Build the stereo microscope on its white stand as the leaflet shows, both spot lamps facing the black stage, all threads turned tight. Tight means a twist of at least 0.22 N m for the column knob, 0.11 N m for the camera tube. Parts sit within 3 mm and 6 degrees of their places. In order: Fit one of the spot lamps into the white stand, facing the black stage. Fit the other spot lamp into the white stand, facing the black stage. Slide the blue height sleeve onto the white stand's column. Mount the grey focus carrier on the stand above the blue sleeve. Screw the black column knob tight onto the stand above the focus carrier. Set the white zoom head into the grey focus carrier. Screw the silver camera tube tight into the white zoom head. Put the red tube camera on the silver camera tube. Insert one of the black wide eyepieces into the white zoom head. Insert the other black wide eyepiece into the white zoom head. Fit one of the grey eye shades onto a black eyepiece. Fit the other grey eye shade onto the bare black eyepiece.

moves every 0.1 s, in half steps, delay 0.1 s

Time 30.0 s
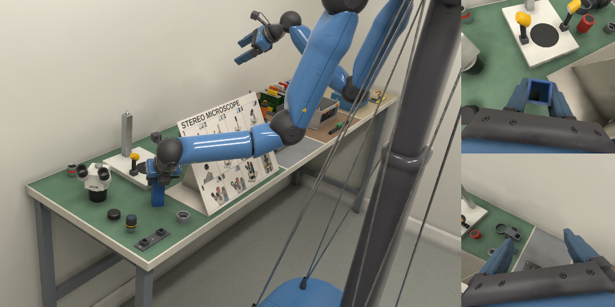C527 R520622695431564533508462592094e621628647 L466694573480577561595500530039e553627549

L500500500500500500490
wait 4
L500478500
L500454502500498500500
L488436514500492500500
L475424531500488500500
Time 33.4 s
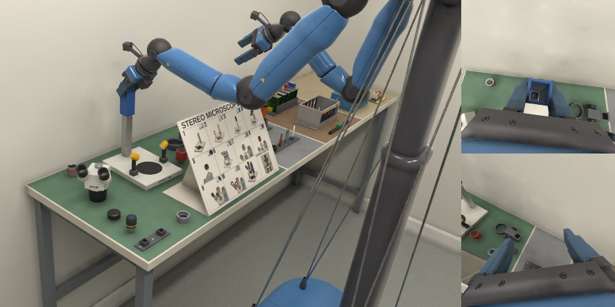C527 R520622695431564533508462592094e621628647 L428649634449577540562500578039e529615575

L500544500
L502552500
L502558500
L500560500
L500560500
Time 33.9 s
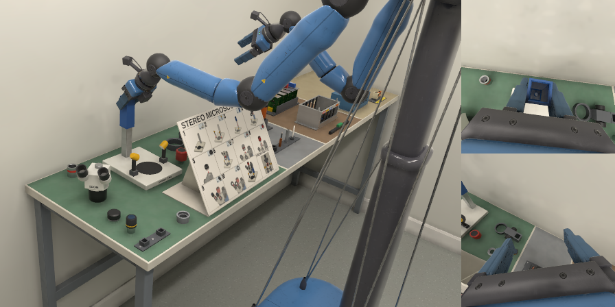C527 R520622695431564532508462592094e621628647 L428663634449577540562501578039e529615575

L502560498
L502560498
L500560500
L500558500
L502548500
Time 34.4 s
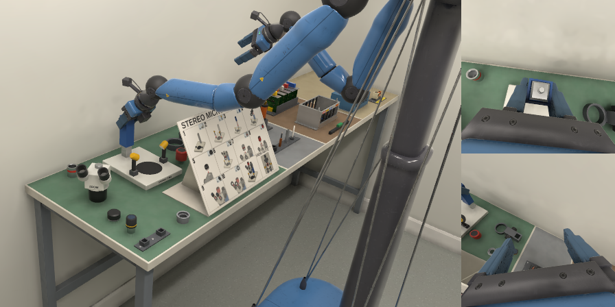C527 R520622695431564533508462592094e621628647 L428680634449577540562500578039e526613576

L502538500
L500526500
L500516498
L500506498
hold
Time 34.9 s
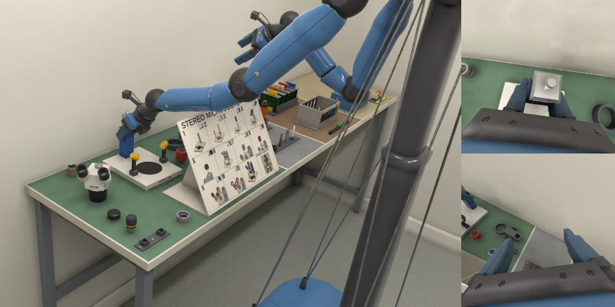C527 R520622695431564533508462592094e621628647 L428688634449576540562500578039e523610578

hold
hold
L498502500500500500500
hold
hold
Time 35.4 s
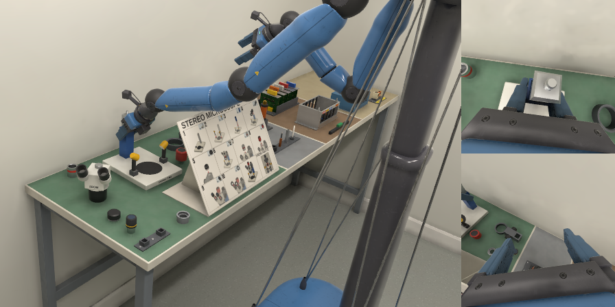C527 R520622695431564533508462592094e621628647 L428688634449576540562500578039e523610578

hold
L498500500
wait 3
L498500500500500500513
hold
hold
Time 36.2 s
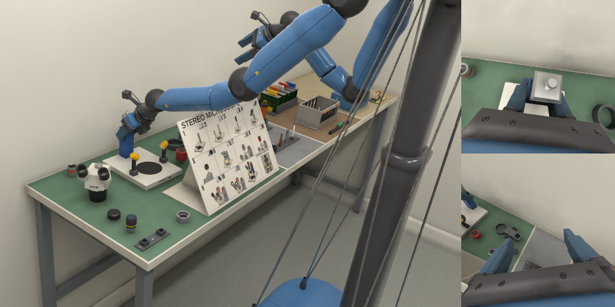C527 R520622695431564533508462592094e621628647 L428688634449576540562500578039e523610578

hold
hold
L502500500
L506496498
L518480487
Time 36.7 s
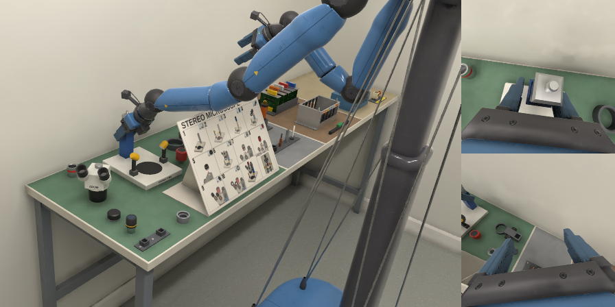C527 R520622695431564532508462592094e621628647 L428688634449576540562500579052e524611577

L533464479
L553454476
L569448478500502500540
L576460488494524500540
L576476500488550498540
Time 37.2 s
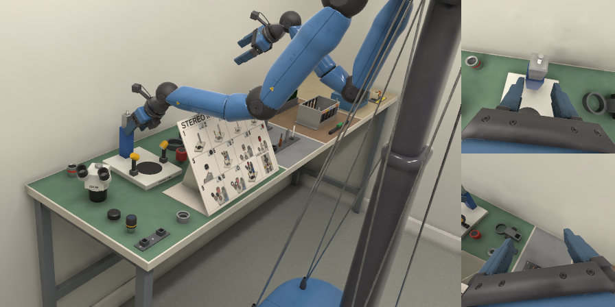C527 R520622695431564532508462592094e621628647 L441677628450577541564501577052e542623568

L572486506484568496536
L568492506480578497500
L568500506480580497500
L568504506482582497500
L568512506480582497500
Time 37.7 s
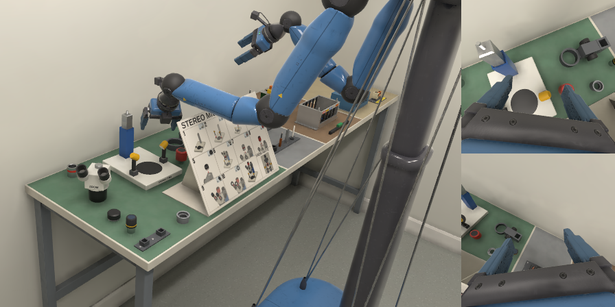C527 R520622695431564532508462592094e621628647 L461675630484585549598508519094e543623567

L566518506480580497500
L560524506482578497500
L554528506482576497500
L540526505484562498500
L526518503490544498500
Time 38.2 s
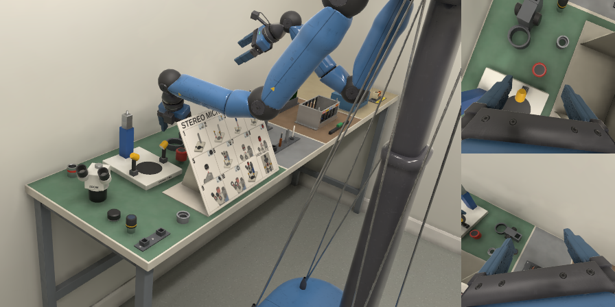C527 R520622695431564533508462592094e621628647 L477681631517593532585503447094e536619574

L516508500494522498500
L506502500498506500500
hold
L500500498500500500500
hold
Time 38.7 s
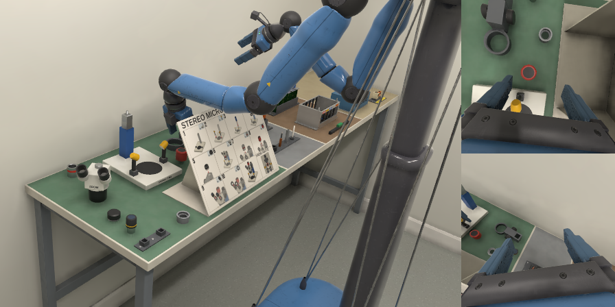C527 R520622695431564533508462592094e621628647 L480683631522594526576500435094e535618575

hold
B503496500
L500498500 B509488500
B516479500
B522471500
